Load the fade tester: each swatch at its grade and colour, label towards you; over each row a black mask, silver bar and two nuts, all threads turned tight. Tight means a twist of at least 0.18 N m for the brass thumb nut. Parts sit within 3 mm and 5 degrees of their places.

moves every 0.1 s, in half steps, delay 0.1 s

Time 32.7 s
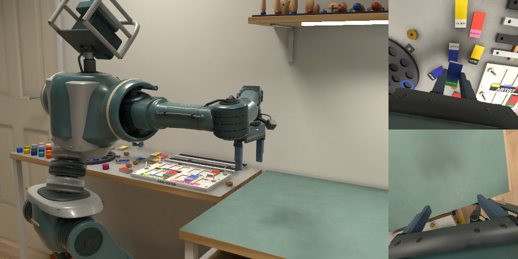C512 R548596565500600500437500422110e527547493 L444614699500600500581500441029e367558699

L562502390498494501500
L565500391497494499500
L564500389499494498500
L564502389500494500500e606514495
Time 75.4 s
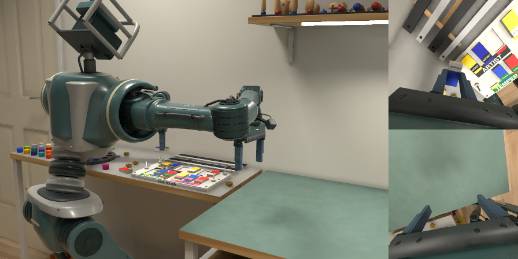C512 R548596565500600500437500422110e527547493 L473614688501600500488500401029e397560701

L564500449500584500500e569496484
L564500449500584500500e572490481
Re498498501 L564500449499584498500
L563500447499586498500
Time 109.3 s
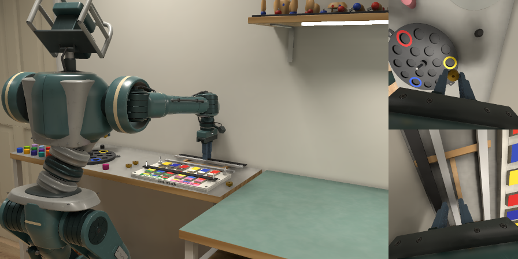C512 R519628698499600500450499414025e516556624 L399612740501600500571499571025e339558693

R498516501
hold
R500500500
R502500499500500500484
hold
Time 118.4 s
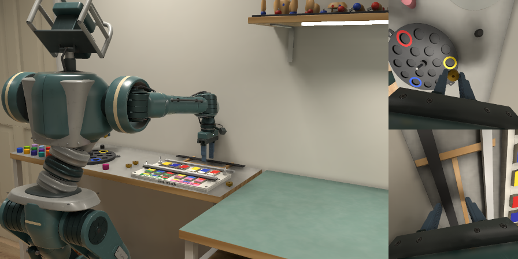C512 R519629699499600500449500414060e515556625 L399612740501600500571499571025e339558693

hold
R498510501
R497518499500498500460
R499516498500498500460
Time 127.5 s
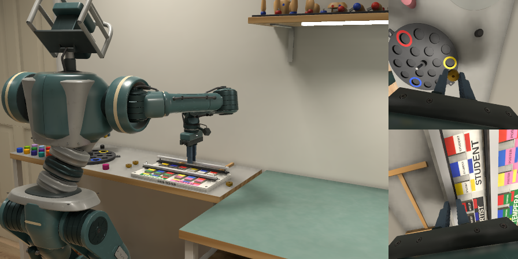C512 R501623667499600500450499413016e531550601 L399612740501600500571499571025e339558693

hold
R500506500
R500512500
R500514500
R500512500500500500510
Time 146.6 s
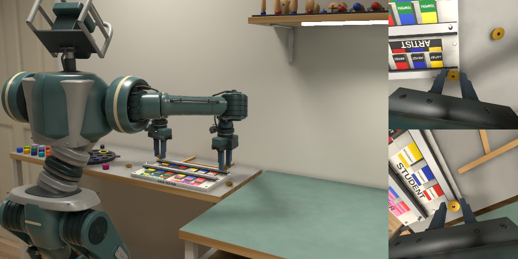C512 R535623648500600500560500580033e536550575 L469623686501600500425501566033e393559683

R502498499498380501500 L500500500500378500500e500500500
R500500500498378501500 L500500500500378500500
R500502500500378500500 L500500500500378500500
R500500500500380500500e500494500 L500500500500380500500e500502500
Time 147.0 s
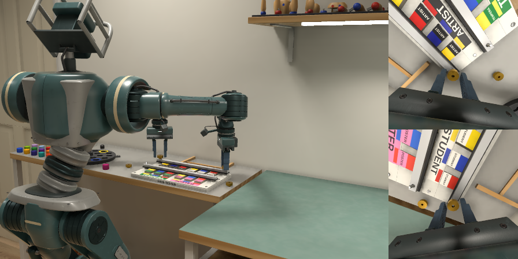C512 R535623648500600500475500597033e536551575 L469623686501600500401501484033e393559683

R500498500500378500500 L500500500500378500500
R500498500500378500500 L500500500500378500500
R500500500500378500500 L498500501498378501500e500502500
R500500500500378500500 L500500500498378501500
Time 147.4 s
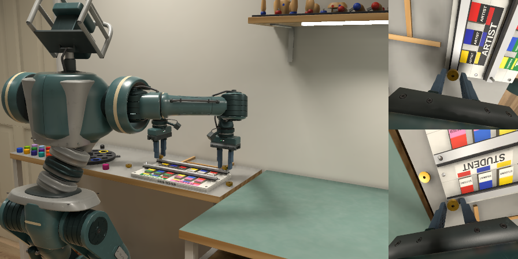C512 R535623648500600500409500541033e536550575 L469623686501600500451500413033e393561683

R500500500500380500500 L500500500500380500500
R500500500500380500500 L499500498500380500500
R500500500500378500500e501494502 L498500501500378500500e498502501
R500500500498380501500 L500500500500378500500
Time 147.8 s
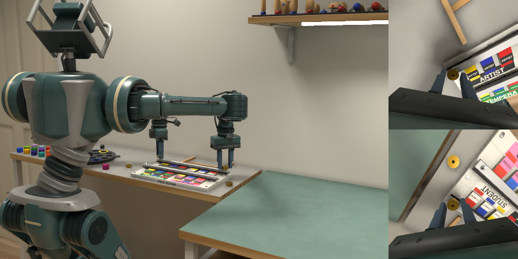C512 R535623648500600500411500455033e536551575 L469623686501600500538499407033e393562683

R500500500498380501500 L500500500500380500500
R500500500500378500500 L500500500498380501500
R500500500500378500500 L500500500500378500500e502504499
R500500500500378500500 L499500498500378500500
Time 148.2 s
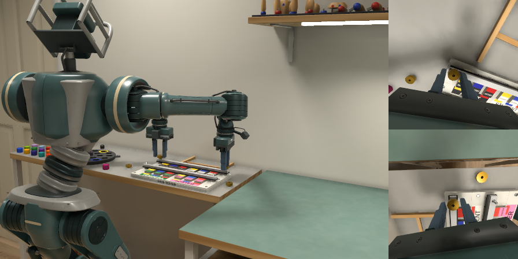C512 R535623648500600500479500402033e536550575 L469622686501600500596499471033e393563683

R500500500500378500500 L500500500500380500500
R500500500498378501500e500494500 L500500500500378500500e504506499
R500500500498380501500 L500500500500378500500
R500498500500390500467 L500500500500388500467
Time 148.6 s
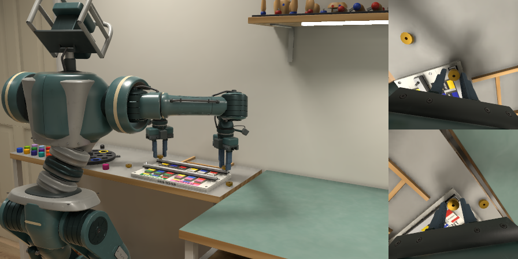C512 R535623648500600500563500422033e536550575 L469622686501600500583499556033e393564682

R500500500500442500500 L498500501500444500500
R500500500500508500500 L500500500500508500500
R498500501500566500500 L499500498498566501500e503490501
R500500500500602500500 L499500498500604500500
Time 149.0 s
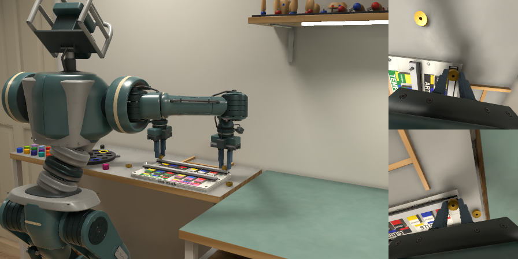C512 R535623648500600500580500440024e536550575 L469622686501600500566499575025e393566682

R500500500500618500500e501498502 L499500498500620500500
R500500500500622500500 L499500498500624500500
R500500500500620500500 L497500499500622500500
R500500500500622500500 L497500499500622500500e499492503
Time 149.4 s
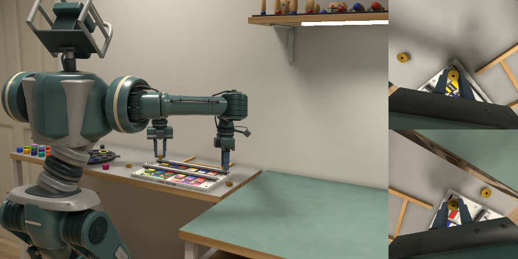C512 R535623648499600500507500400024e536550575 L469623686501600500600499499024e393564682

R500500500500622500500 L497500499500624500500
R500500500500622500500e501496497 L497500499500624500500
R500500500500620500500 L497500499500622500500
R500500500500622500500 L497500499501622502500e503488501
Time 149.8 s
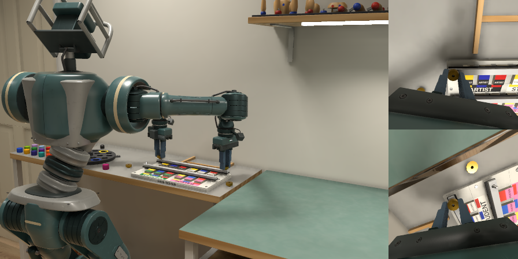C512 R535623648499600500426499432024e536550575 L469623686501600500562499422024e393563683

R500500500499622498500 L497500499501624502500
R499500498499622498500 L497500499500624500500
R499500498500622500500e501496497 L497500499500624500500
R497500499500620500500 L497500499500622500500
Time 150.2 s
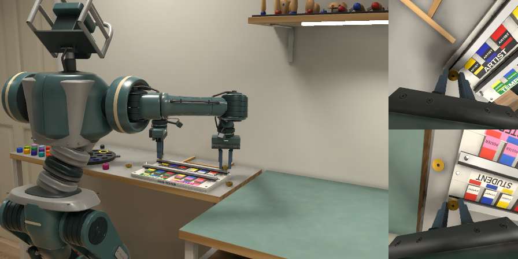C512 R535623648499600500401499515024e536551575 L469623686501600499478500403024e393561683

R497500499500620500500 L497500499500622500500e503490501
R497500499500622500500 L497500499502624499500
R497500499500622500500 L499500498502624499500
R497500499500620500500e503494501 L499500498500622500500
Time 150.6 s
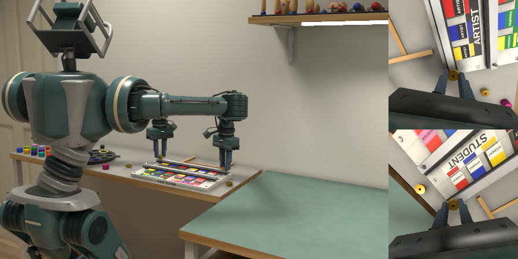C512 R535623648499600500449499586024e536550575 L469623686501600500410501456024e393560683

R497500499500622500500 L499500498500624500500
R498500501500622500500 L499500498500624500500e498492501
R498500501500622500500 L499500498500624500500
R498500501500620500500 L499500498500622500500
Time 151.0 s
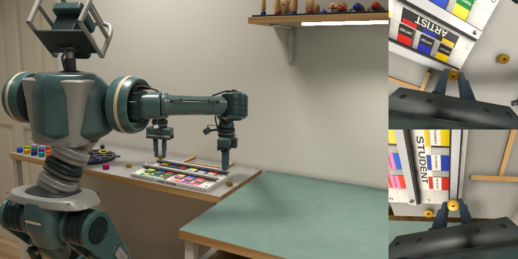C512 R535623648499600500536500593024e536550575 L469623686501600500410501543024e393559683

R498500501500620500500 L499500498500622500500
R498500501500612500500 L499500498500614500500e498492501
R498500501500572500500 L499500498500572500500
R498500501500528500500 L499500498500530500500
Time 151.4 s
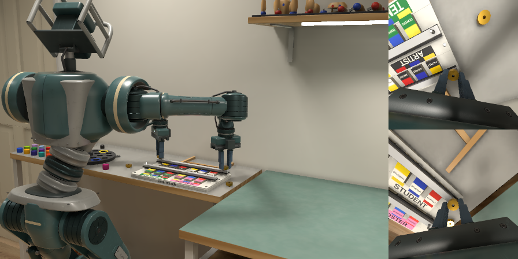C512 R535623648500600500593500537024e536551574 L469623686500600500470500595024e393559683

hold
hold
R498500501500484500510 L499500498500484500510
R498500501500462500509 L499500498500462500509
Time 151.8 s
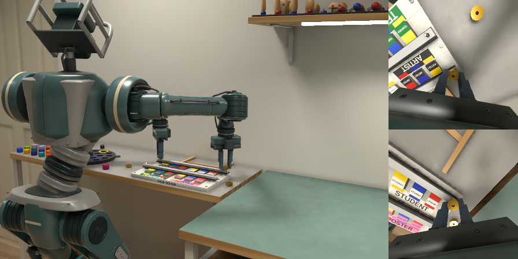C512 R535623648500600500594500533024e536551574 L469623686500600500475500597024e393558683

R498500501500428500500 L499500498500428500500
R500500500500396500500e501496504 L500500500500398500500
R502500499500382500500 L500500500500382500500
R502500499500380500500 L498500501500378500500e503498501
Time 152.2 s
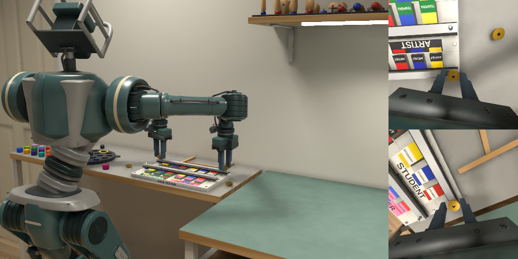C512 R535623648499600500560500580033e536550575 L469623685501600500425501567033e393559683

R500500500500378500500 L500500500500378500500
R500500500500378500500 L501500502500380500500
R500500500500378500500 L500502500500378500500
R500500500500380500500e501496502 L500500500500378500500e500500500
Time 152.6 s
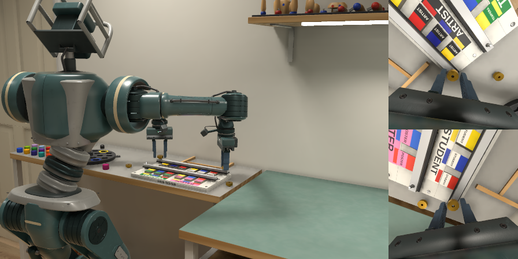C512 R535623648499600500475500597033e536551575 L469623686501600500401501483033e393560683

R500500500500380500500 L500500500500380500500
R500500500500378500500 L500500500500380500500
R500502500500378500500 L500500500498380501500
R500500500500380500500 L500500500498378501500e502502499
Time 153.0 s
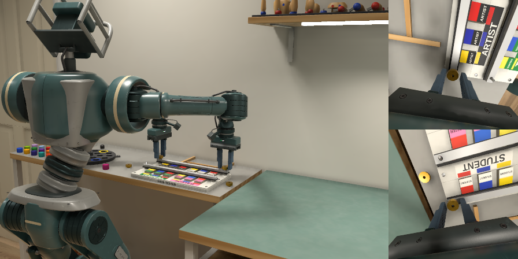C512 R535623648499600500409499541033e536550575 L469623685501600500451500413033e393561683

R500500500500380500500e502494499 L498500501500380500500
R500498500500378500500 L498500501501378502500
R500500500500378500500 L499500498500378500500
R500500500500378500500 L502502499500378500500e497504499
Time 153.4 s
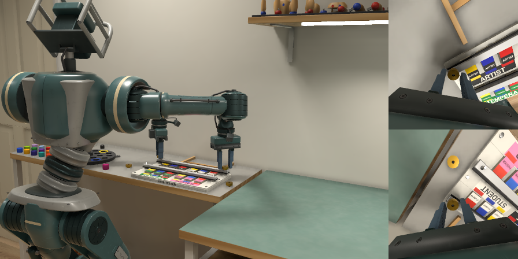C512 R535623648500600500411500455033e536550575 L469623686500600500538500407033e393561683

R500500500500380500500 L500502500500380500500
R500500500500380500500 L500500500500380500500
R500500500500378500500e501496502 L499500498500378500500
R500500500500378500500 L500500500500378500500
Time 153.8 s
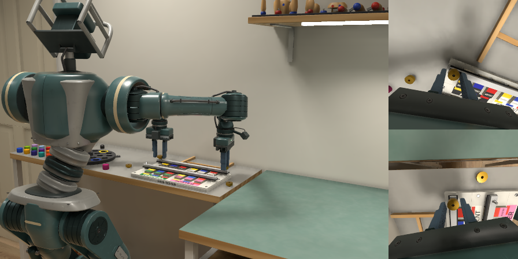C512 R535623648500600500479500402033e536551575 L469623685501600500596499471033e393563683

R500500500500378500500 L500500500500378500500e502504499
R500502500498380501500 L500502500500380500500
R500500500498380501500e501498504 L500500500500380500500
R500500500500390500467 L498500501500390500467
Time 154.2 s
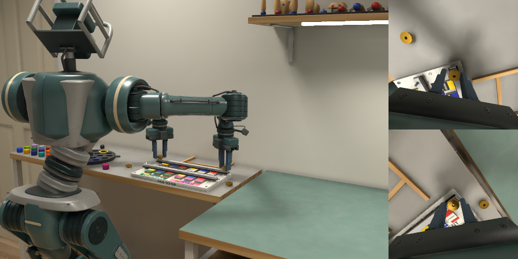C512 R535623648500600500563500422033e536551575 L469623685501600500583500556033e393564682

R500500500500442500500 L498500501500442500500
R500500500500508500500 L500500500500508500500
R498500501500566500500 L497502497500568500500
R500500500500604500500 L497502497498606501500e499490503
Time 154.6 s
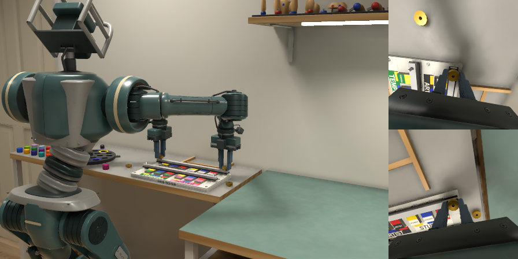C512 R535623648500600500580500440024e536550575 L469623686501600500566499575025e393566682

R500500500500620500500 L497500497499620503500
R500500500500620500500e501496497 L497500497501622502500
R500500500500620500500 L497500497501624502500
R500500500500622500500 L497500497499626503500e498490501
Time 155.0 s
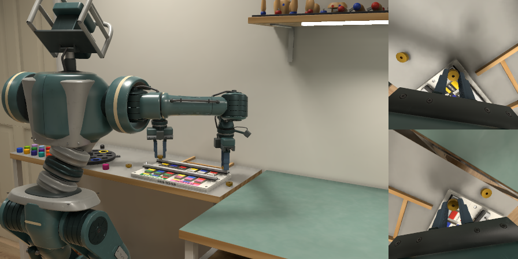C512 R535624648499600500507500400024e536550575 L469623686501600500600499500025e393564683

R500500500500622500500 L497500497499624503500
R500500500500622500500 L497500497501624502500
R500500500500622500500e500496500 L497500497501626502500e503490501
R500500500499622498500 L497500497501624502500
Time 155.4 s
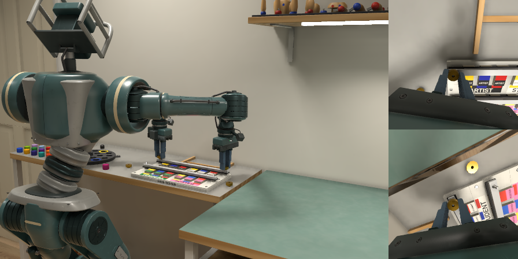C512 R535624648499600500426499432024e536551575 L469623686501600500562499422025e393563683

R500500500499620498500 L497500497499624503500
R499500498500620500500 L497500497501624502500e503490501
R499500498500620500500 L497500497501624502500
R497500499500622500500 L497500497501624502500
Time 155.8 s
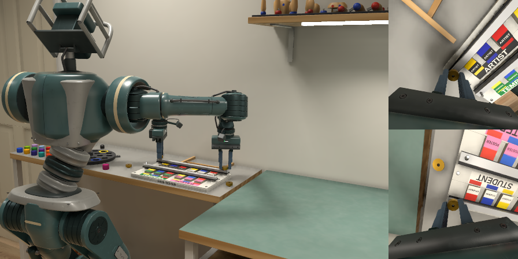C512 R535624648499600500401499515024e536550575 L469623686501600500478500402024e393561683

R497500499500622500500e501496504 L497500497500624500500
R497500499500622500500 L497500497500624500500
R497500499500620500500 L497500497500624500500e501492502
R497500499500620500500 L497500497501624502500
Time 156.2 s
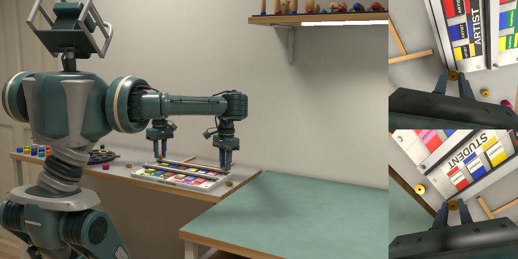C512 R535624648499600500449500586024e536550575 L469623686501600500410501455024e393561683

R497500499500622500500 L497500497501624502500
R498500501500622500500 L497500497500624500500
R498500501500622500500e499496503 L497500497500626500500e501494502
R498500501500620500500 L497500497500626500500
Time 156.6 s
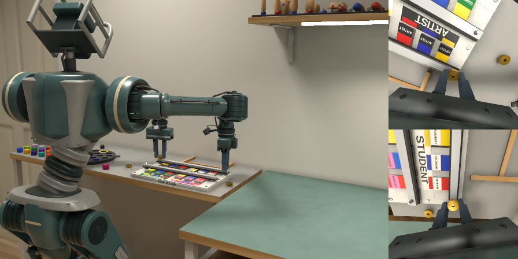C512 R535624648499600500536500593024e536551574 L469623686501600500409501542024e393560683

R498500501500620500500 L497500497501624502500
R498500501500614500500 L497500497501616502500
R498500501500572500500 L497500497499574503500e502494499
R498500501500528500500 L497500497498530501500
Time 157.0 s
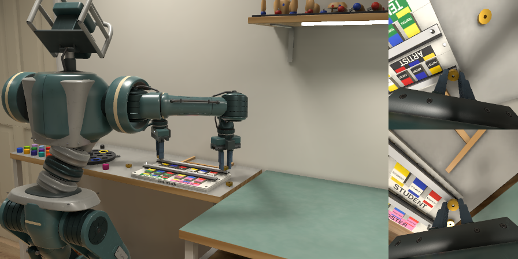C512 R535624648500600500593500537024e536551574 L469623686501600500470500595024e393559683

hold
hold
R498500501500482500510 L497500497499486503510
R498500501500462500509 L497500497499466503509
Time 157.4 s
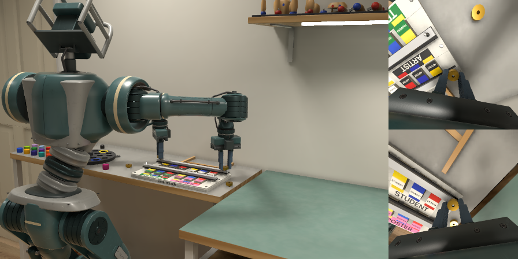C512 R535624648500600500594500533025e536551574 L469623686501600500474500597024e393559683

R500500500500430500500e501494504 L499500498500432500500
R500500500500404500500 L500500500500404500500
R500498500500390500500 L500500500500390500500
R500500500500386500500 L500500500500386500500e500500500
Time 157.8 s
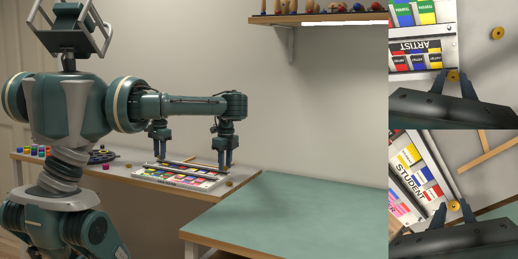C512 R535624648499600500562500579033e536550575 L469623685501600500427501568033e393559683

R502500499500386500500 L500500500500386500500
R500500500500386500500 L500500500500386500500
R500500500500386500500 L500502500500386500500e502502499
R500500500500386500500 L500500500500386500500
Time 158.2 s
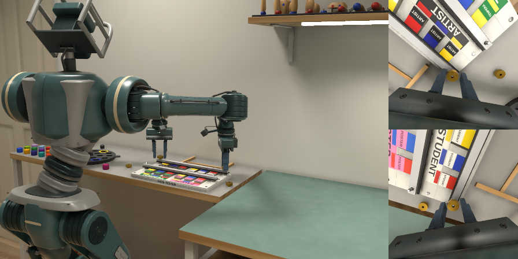C512 R535624648499600500483500599033e536551575 L469623685501600500400501491033e393560683

R500500500500384500500e501494504 L500498500500386500500
R500500500500384500500 L498500501498386501500
R501498502500386500500 L500500500500386500500e502502499
R500500500500386500500 L500502500500384500500
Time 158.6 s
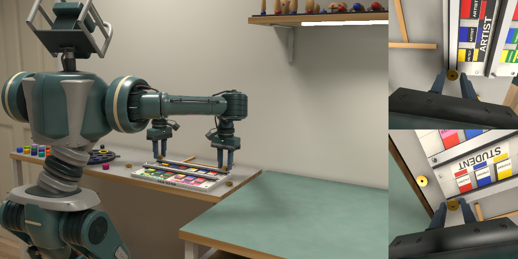C512 R535624648499600500415499552033e536550575 L468623686501600499440500420033e393561683

R500500500500386500500 L500500500500386500500
R500500500500386500500 L498500501500386500500e500504500
R500500500500386500500 L500500500500386500500
R500500500500386500500 L500500500500386500500
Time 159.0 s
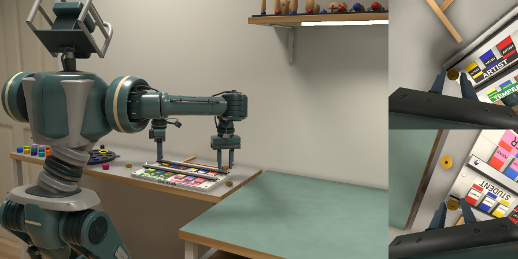C512 R535623648500600500404500472033e536550575 L468623686501600500520500402033e393562683

R500500500500386500500e500494500 L500500500498384501500e502502499
R500500500500398500467 L500500500500396500467
R500498500500448500500 L500500500500448500500
R500500500500508500500 L500500500500510500500
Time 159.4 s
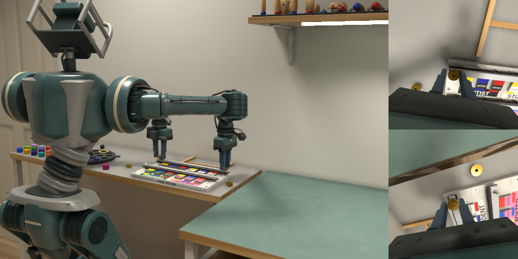C512 R535624648500600500450500413025e536550575 L469623685501600500582499443027e393562683

R500500500500562500500 L498500501500562500500
R500500500500594500500 L500500500500596500500
R500500500500608500500 L500500500500608500500e503490501
R500500500500610500500 L500500500500610500500
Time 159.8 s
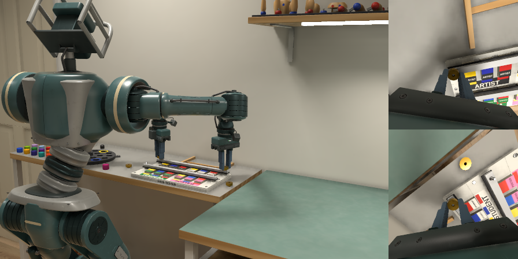C512 R535624648500600500415500447024e536550575 L468623686500600500545499411025e393563683

R500500500500612500500e502494499 L500500500500612500500
R500500500500610500500 L501500497500612500500
R500500500500610500500 L501500497500610500500
R498500501500610500500 L501500497500610500500
